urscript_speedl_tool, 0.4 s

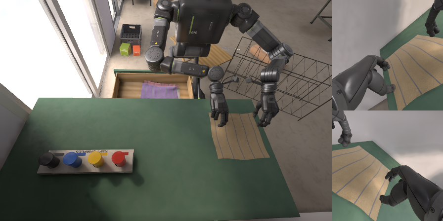R 299 659 393, 6 96 -28, 13 -29 -95, 52, tips 15 13 124, 24 80 125, 6 80 126, -10 40 66, -21 39 59. L 501 658 399, -3 96 -29, 4 29 96, 51, tips 15 -14 124, 24 -80 126, 6 -80 125, -10 -40 66, -22 -39 60. Base. Camera 1529, 5 83 55, 100 -6 0

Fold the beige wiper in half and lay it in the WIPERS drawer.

speedl(in_tool([-0.018, 0.079, 0.033, 0.46, -0.02, 0.08]), a=5) # right
rq_move(117) # right
set_thumb([0.000, 0.000, 0.000]) # right
set_index([0.000, 0.000, 0.000]) # right
set_middle([0.000, 0.000, 0.000]) # right
set_ring([0.000, 0.000, 0.000]) # right
set_little([0.000, 0.000, 0.000]) # right
speedl(in_tool([-0.006, -0.081, 0.031, -0.47, -0.01, 0.00]), a=5) # left
rq_move(118) # left
set_thumb([0.000, 0.000, 0.000]) # left
set_index([0.000, 0.000, 0.000]) # left
set_middle([0.000, 0.000, 0.000]) # left
set_ring([0.000, 0.000, 0.000]) # left
set_little([0.000, 0.000, 0.000]) # left
set_base([0.000, 0.000, 0.000])
